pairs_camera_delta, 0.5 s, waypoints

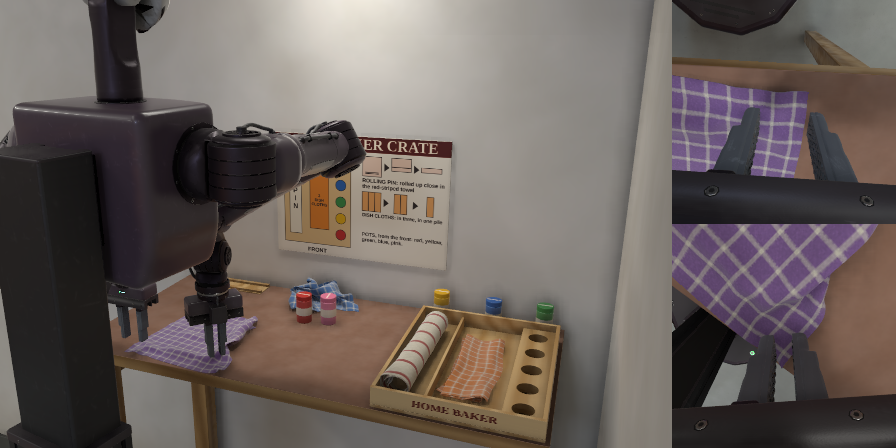R -249 261 1352, 0 96 28, 91 -12 40, 12. L -442 240 1426, 1 96 28, -92 -10 39, 36. Base. Camera 672, 0 -96 -28

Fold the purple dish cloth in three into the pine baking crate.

R: position x=+37 y=-57 z=+57 rotation rx=-0.2 ry=-15.9 rz=-4.8 grip=-12 | L: position x=+27 y=-55 z=+50 rotation rx=+0.5 ry=+32.2 rz=+9.9 | base forward=+0 left=+0 turn_left=+0.0
